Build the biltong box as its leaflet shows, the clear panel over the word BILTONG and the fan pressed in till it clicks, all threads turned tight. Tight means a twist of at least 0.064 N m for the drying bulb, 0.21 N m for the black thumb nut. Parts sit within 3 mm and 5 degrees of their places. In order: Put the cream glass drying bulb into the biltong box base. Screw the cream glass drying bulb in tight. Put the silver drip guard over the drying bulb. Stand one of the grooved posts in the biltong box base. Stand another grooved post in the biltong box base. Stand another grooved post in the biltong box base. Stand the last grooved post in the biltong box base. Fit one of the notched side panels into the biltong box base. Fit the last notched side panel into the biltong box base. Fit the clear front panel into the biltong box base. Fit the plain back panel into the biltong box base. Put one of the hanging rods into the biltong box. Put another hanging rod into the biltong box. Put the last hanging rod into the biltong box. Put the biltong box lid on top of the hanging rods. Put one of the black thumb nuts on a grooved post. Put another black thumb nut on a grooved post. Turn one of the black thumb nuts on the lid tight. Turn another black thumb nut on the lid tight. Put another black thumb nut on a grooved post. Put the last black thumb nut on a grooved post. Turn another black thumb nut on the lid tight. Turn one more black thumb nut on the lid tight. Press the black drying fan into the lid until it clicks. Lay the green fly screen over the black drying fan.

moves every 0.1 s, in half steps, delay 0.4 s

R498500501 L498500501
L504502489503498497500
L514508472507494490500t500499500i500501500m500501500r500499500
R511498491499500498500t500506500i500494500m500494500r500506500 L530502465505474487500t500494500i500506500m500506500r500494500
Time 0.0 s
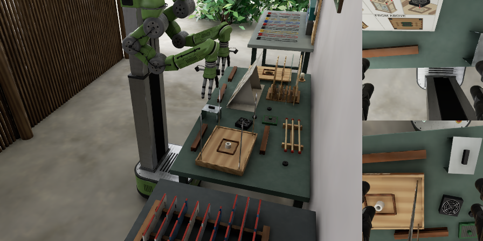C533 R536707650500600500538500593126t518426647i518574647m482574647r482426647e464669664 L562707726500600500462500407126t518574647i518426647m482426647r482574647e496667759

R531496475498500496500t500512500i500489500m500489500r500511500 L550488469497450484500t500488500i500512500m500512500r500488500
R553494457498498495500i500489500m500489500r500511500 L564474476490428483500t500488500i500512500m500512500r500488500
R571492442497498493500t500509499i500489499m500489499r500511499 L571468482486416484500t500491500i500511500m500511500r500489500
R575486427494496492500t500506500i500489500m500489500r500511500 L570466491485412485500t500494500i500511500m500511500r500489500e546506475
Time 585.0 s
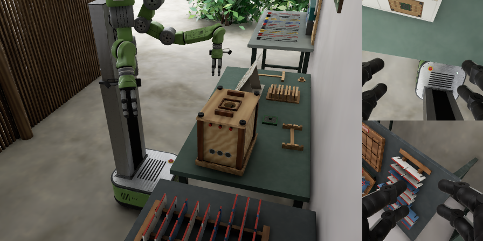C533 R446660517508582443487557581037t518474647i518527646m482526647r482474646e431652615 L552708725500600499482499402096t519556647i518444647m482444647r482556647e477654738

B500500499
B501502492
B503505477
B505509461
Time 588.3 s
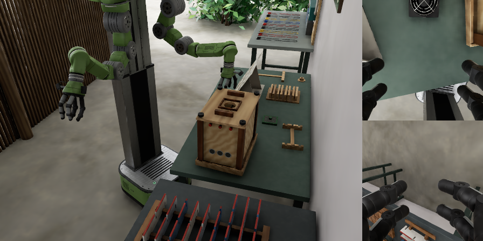C533 R380673533483582445523557579037t518474647i518527646m482526647r482474646e408662629 L564721676500600500442500418096t519556647i518444647m482444647r482556647e501664721

R500528503e499536496 L501528502e502538499
Re499520496 L498512501
hold
L500500503
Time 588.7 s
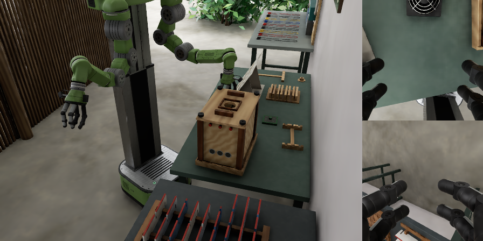C533 R380681533483582445523557579037t518474647i518527646m482526647r482474646e408672629 L564729676500600500442500418096t519556647i518444647m482444647r482556647e501674721

hold
hold
L511514494
L524528486
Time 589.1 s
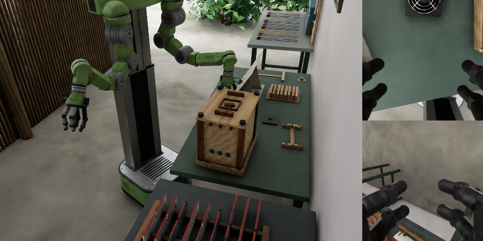C533 R380685533483582445523557579037t518474647i518527646m482526647r482474646e408677628 L564733676500600500442500419096t519556647i518444647m482444647r482556647e501679721

L540542476
L552552469502502499500
L560556463
L563554457
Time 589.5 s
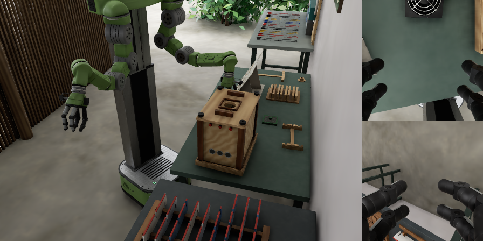C533 R380685533483582445523557579037t518474647i518527646m482526647r482474646e408677629 L565735675500600500442500418096t519556647i518444647m482444647r482556647e502679720

L565546456
L560538457496498498500
L548526467
L534516475
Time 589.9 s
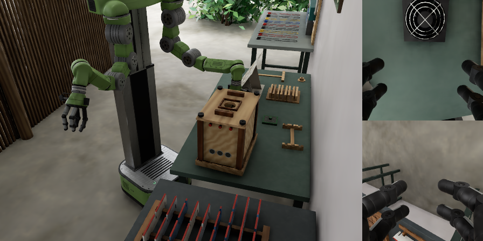C533 R380685533483582445523557579037t518474647i518527646m482526647r482474646e408677629 L576746668499600502441501419096t519556647i518444647m482444647r482556647e512681713

L518506488
L505500496
hold
hold
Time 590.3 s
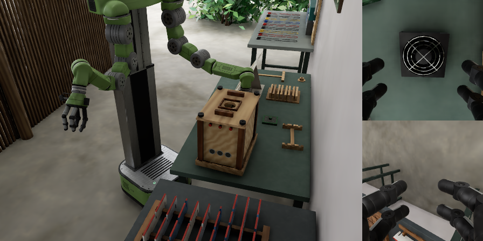C533 R380685533483582445523557579037t518474647i518527646m482526647r482474646e408677629 L586753661499600501442500418096t519556647i518444647m482444647r482556647e524679704

hold
hold
L500502500
hold
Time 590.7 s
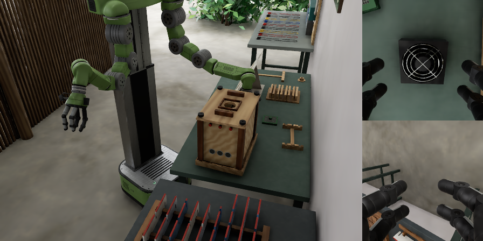C533 R380685533483582445523557579037t518474647i518527646m482526647r482474646e408677629 L588754659500600500442500418096t519556647i518444647m482444647r482556647e526679703

hold
hold
L498514504
L498532504
L498542504
